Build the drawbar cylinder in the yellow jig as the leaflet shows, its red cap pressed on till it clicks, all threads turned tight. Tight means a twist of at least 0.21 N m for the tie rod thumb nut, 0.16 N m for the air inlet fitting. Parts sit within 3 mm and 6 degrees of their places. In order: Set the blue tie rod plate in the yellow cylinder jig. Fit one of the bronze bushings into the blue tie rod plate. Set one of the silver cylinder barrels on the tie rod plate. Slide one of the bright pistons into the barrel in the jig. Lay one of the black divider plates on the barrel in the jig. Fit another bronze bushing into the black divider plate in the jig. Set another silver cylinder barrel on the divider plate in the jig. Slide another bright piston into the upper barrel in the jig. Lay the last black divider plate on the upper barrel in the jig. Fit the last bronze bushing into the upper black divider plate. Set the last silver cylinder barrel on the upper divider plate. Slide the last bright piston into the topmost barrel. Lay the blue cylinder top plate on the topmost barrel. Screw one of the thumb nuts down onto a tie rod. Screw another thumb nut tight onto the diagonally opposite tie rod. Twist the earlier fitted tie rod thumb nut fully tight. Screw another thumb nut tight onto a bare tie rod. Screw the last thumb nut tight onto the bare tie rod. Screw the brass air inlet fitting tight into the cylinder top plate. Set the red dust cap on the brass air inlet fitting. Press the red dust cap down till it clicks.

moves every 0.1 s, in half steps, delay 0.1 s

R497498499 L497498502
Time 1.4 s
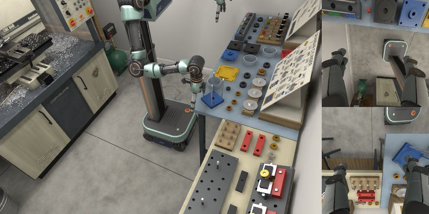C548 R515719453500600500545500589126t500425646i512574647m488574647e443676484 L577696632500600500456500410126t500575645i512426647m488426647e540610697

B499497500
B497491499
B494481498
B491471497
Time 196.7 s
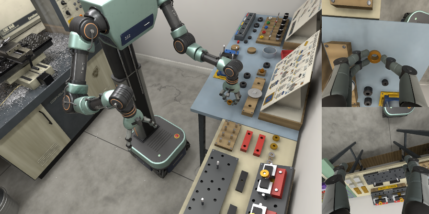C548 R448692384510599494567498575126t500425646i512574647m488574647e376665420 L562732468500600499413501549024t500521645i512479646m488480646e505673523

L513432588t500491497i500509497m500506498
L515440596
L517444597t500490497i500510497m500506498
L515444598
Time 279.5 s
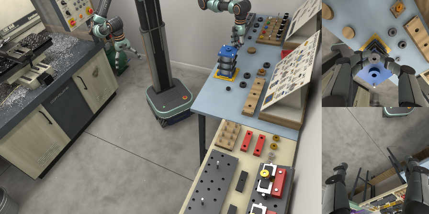C548 R421692521507599490591498541126t500425646i512574647m488574647e369665583 L587704545500600500509500400018t500518645i512483646m488482646e552659615

L499496503500602500500t500482492i500514495m500515494
L499496503498612501500t500483493i500512496m500514495
L500496504498614501500t500484494m500513496
L500496504500616500500t500485494i500511496
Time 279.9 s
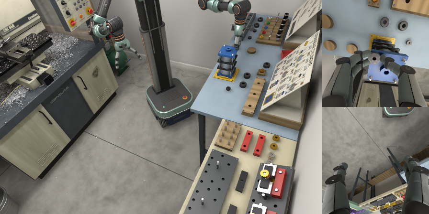C548 R421692521507599490591498541126t500425646i512574647m488574647e369665583 L587704545500600500434500425018t500518645i512483646m488482646e551659615

L500498504499612498500t500486494m500512496
L500498504500614500500t500486495i500509497m500511497
L500498504500614500500t500487495m500510496
L500498504500614500500t500488495i500508497
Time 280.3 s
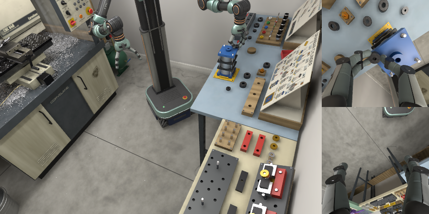C548 R421692521507599490591498541126t500425646i512574647m488574647e369665583 L587704545500600500401501488018t500518645i512483646m488482647e551659615

L500498504498614501500t500489496i500507498m500509497
L502498503500616500500
L502498503500614500500
L502498503500616500500
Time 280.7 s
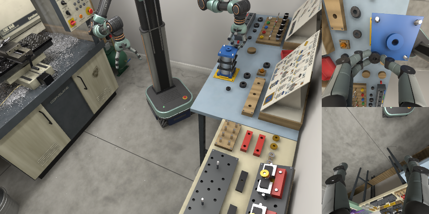C548 R421692521507599490591498541126t500425646i512574647m488574647e370665583 L587704546500600500432500574019t500519645i512483646m488482646e551660616

L502498503500616500500
L502498503500612500500m500508497
L502498503500614500500t500489496
L504498502500614500500
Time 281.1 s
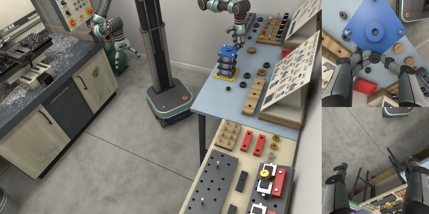C548 R421692521507599490591498541126t500425646i512574647m488574647e370665583 L587704546500600500508500600019t500518645i512483646m488482646e551660616

L504498502500614500500
L503498501500616500500
L503498501500614500500
L503498501500614500500
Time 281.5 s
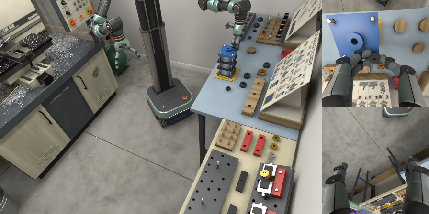C548 R421692521507599490591498541126t500425646i512574647m488574647e370665583 L588704546500600500580500560019t500518645i512483646m488482646e552660616

L503498501500614500500
L501498502500614500500
L501498502500612500500
L500498500500614500500
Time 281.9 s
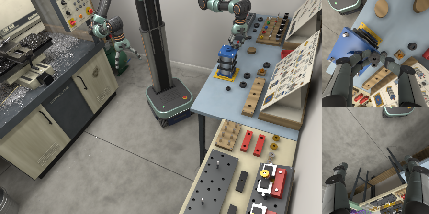C548 R421692521507599490591498541126t500425646i512574647m488574647e370665583 L588704545500600500598500481019t500518645i512482646m488482646e552659615

L500498500500614500500
L498498501500614500500
L498498501500590500500
L499498503500546500500
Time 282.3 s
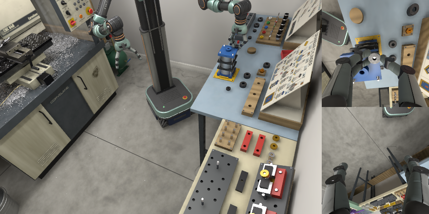C548 R421692521507599490591498541126t500425646i512574647m488574647e370665583 L588704545500600500566500425019t500518645i512482646m488482646e552659615

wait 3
Lt500495499i500504499m500504499
Lt500499500i500501500m500501500
Lt500501500i500498500m500499500
L501498502t500502500i500497500m500497500
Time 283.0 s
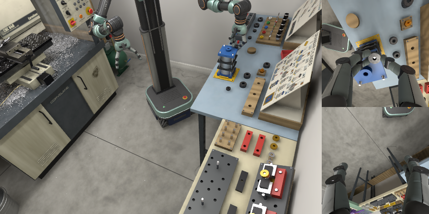C548 R421692521507599490591498541126t500425646i512574647m488574647e370665583 L588704545500600500561500421021t500520646i512481647m488481647e552659615

Lt500503500i500497500m500497500
hold
hold
hold
L499498503500478500500
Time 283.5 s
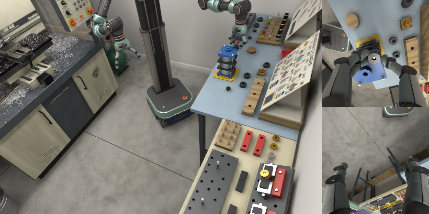C548 R421692521507599490591498541126t500425646i512574647m488574647e370665583 L588704545500600500561500421027t500522646i512479647m488478647e552659615

L500498504500438500500t500501500
L500498504499408498500i500499500
L500498504499398498500
L500498504498396501500
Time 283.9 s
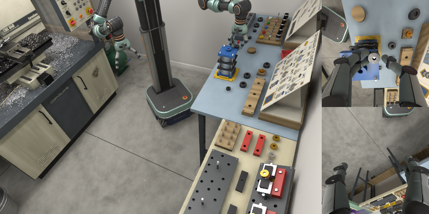C548 R421692521507599490591498541126t500425646i512574647m488574647e370665583 L588704545501600500595499467028t500523646i512478647m488478647e552659615

L500498504498396501500
L500498504500394500500
L499498505500398500500
L499498505500398500500
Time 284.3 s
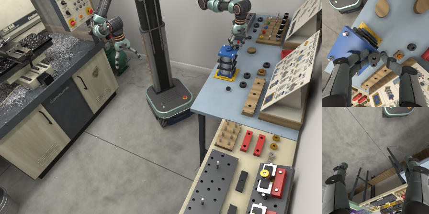C548 R421692521507599490591498541126t500425646i512574647m488574647e370665583 L588704545500600500591500542028t500523646i512478647m488478647e552659616

L500498504500398500500
L499498503500398500500
L499498503500398500500
L498498504500398500500
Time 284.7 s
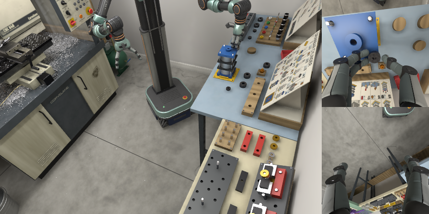C548 R421692521507599490591498541126t500425646i512574647m488574647e370665583 L588704546500600500546500589028t500523646i512478647m488478647e552660616

L498498504500398500500
L498498504500396500500
L498498501500398500500
L498498501499396498500
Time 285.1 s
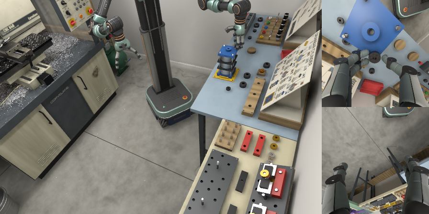C548 R421692521507599490591498541126t500425646i512574647m488574647e370665583 L587704546500600501463499593028t500523646i512478647m488478647e552660616

L498498501499398498500
L499498503498420501500
L499498503498460501500
hold
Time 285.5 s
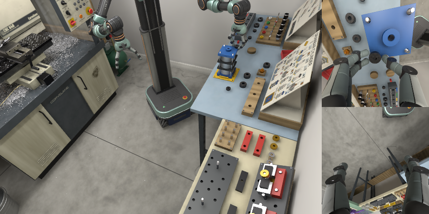C548 R421692521507599490591498541126t500425646i512574647m488574647e370665583 L587704545500600500420500560028t500523646i512478647m488478647e551660616

hold
Lt500495500i500505500m500505500
Lt500495498i500504499m500504499
Lt500484494i500512496m500512496
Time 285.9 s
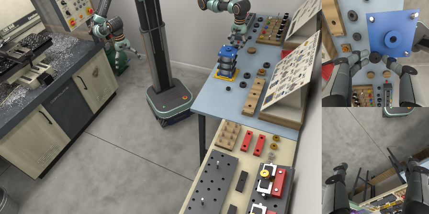C548 R421692521507599490591498541126t500425646i512574647m488574647e370665583 L587704545500600500420500560024t500521646i512480647m488480647e551660616

Lt500495498i500503499m500503499
Lt500488496i500509497m500509497
Lt500479491i500516494m500516494
L501498502500508500500t500475488i500519492m500519492
L502498503500546500500t500476489i500518493m500518493
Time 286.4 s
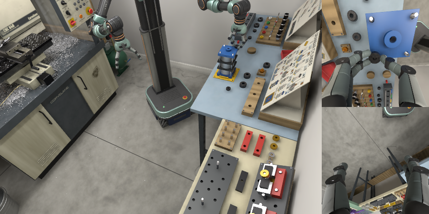C548 R421692521507599490591498541126t500425646i512574647m488574647e370665583 L587704546500600500421500562018t500518645i512483646m488483646e551660616

L502498503500588500500t500478490i500516494m500516494
L502498503500608500500t500479491i500515495m500515495
L502498503500612500500t500480491i500514495m500514495
L502498503500614500500t500481492
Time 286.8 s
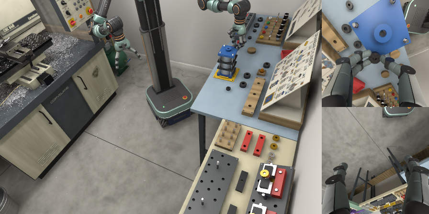C548 R421692521507599490591498541126t500425646i512574647m488574647e370665583 L587704546500600500482500598018t500518645i512483646m488483646e551660616

L502498503500612500500t500482492i500513495m500513495
L502498503500614500500t500483493
L501498502500614500500i500513496
L501498502500612500500m500512496
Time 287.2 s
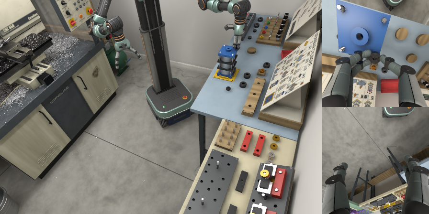C548 R421692521507599490591498541126t500425646i512574647m488574647e370665583 L588704546500600500551500586018t500518645i512483646m488483646e552660616

L501498502500614500500i500512496
L501498502500614500500
L500498500500614500500t500484494
L500498500500614500500t500485494m500512496
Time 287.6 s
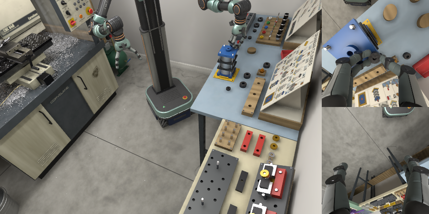C548 R421692521507599490591498541126t500425646i512574647m488574647e370665583 L588704545500600500598500520018t500518645i512483646m488483646e552659616

L500498500500612500500i500511496m500511496
L500498500500612500500
L498498501500606500500t500486494
L499498503500568500500
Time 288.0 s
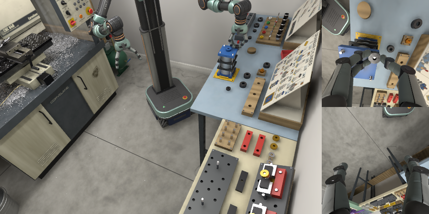C548 R421692521507599490591498541126t500425646i512574647m488574647e370665583 L588705545500600500582500442018t500518645i512482646m488483646e552659615

hold
L499498503499504498500
hold
hold
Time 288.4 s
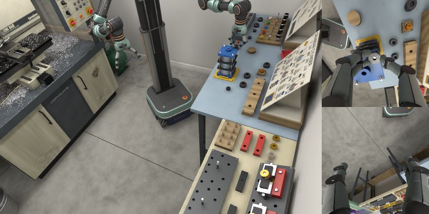C548 R421692521507599490591498541126t500425646i512574647m488574647e370665583 L588705545501600500568500427018t500518645i512483646m488483646e551659615

L501500502t500489496i500508497m500508497
Lt500496499i500503499m500503499
Lt500501500i500499500m500499500
L499498503t500502500i500498500m500498500
Lt500503500i500497500m500497500
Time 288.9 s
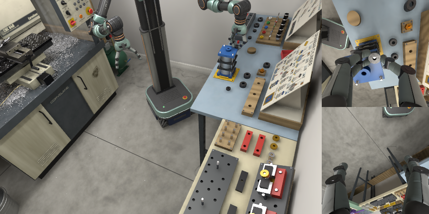C548 R421692521507599490591498541126t500425646i512574647m488574647e370665583 L588704545501600500568500427023t500520645i512480646m488481646e551659615

L499494503t500504500i500496500m500496500
L500480504t500505500i500496500m500495500
L501464506500498500500
L508446516500492500500i500498500
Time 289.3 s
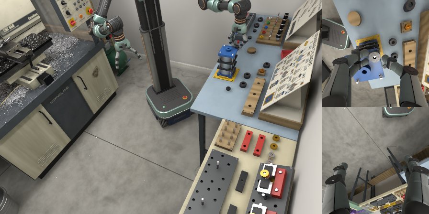C548 R421692521507599490591498541126t500425646i512574647m488574647e370665583 L588701545501600500569500427031t500525645i512476646m488476646e552659615

L515442528498484501500
L525466546495472499500
L534498564493462497500
L544522581498452501500
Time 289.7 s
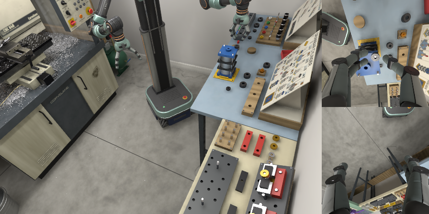C548 R421692521507599491591498541126t500425646i512574647m488574647e369665583 L594695556502600497584497446033t500526645i512475646m488475646e556662622

L550532587502448503500
L551538588505444504500
L549538589504444502500
L549536589501444502500
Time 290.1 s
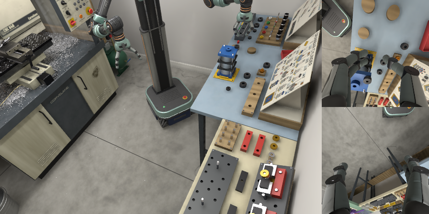C548 R421691521507599490591498541126t500425646i512574647m488574647e370665583 L603702572501600500598499479033t500526645i512475646m488475646e565666639

L550536591500442500500
L549538594500442500500
L547538591500444500500
L549536589500444500500
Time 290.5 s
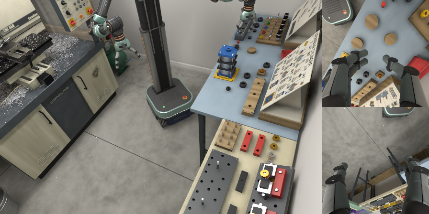C548 R421691521507599490591498541126t500425646i512574647m488574647e370665583 L615711594500600500597500525033t500526645i512475646m488475646e574665660

L550536591500442500500
L551538593500442500500
L549536589500444500500
L548536592500442500500
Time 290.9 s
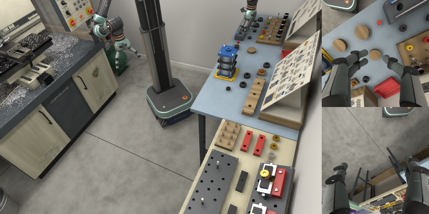C548 R421691521507599490591498541126t500425646i512574647m488574647e370665583 L626720613500600500577500563033t500526645i512475646m488475646e580658677

L547536591500444500500
L547536586500446500500
L545536583500448500500
L536544567499456498500
